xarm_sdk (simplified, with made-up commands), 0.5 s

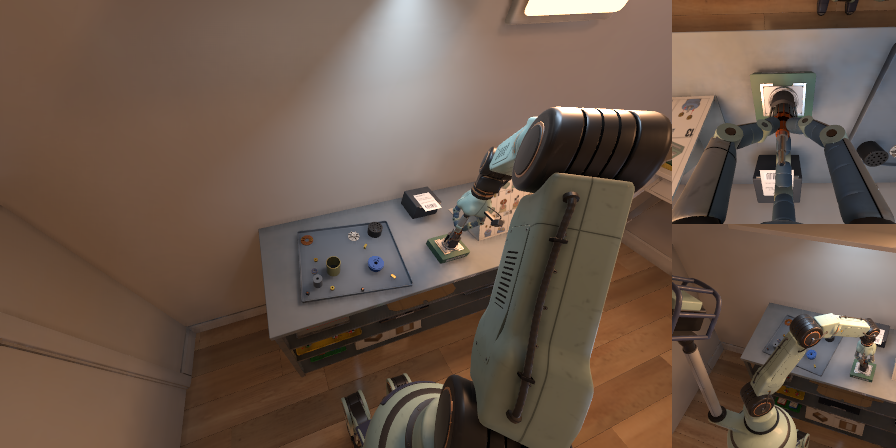R 406 -371 937, 0 0 -100, 52 86 0, 10, tips 0 -14 146, 10 6 146, -12 6 146. Base. Camera 48 186 1515, 64 -20 -74, -30 -95 0
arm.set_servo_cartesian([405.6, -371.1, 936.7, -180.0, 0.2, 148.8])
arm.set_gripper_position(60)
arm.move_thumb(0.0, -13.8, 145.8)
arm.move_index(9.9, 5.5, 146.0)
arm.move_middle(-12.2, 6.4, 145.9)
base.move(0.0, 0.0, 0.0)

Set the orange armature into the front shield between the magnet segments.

arm.set_servo_cartesian([405.8, -370.7, 912.7, -180.0, 0.2, 148.8])
arm.set_gripper_position(0)
arm.move_thumb(0.0, -1.0, 138.9)
arm.move_index(-7.9, -4.5, 134.1)
arm.move_middle(4.9, -3.4, 134.9)
base.move(-0.2, 0.0, 0.0)
